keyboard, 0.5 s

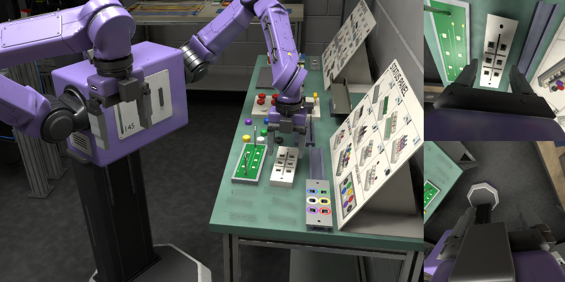R -185 391 745, 0 100 0, -67 0 -74, 94. L 175 613 1020, 0 100 0, 97 0 -26, 70. Camera 672, -2 49 87, 100 4 0

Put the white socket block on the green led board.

L> f38
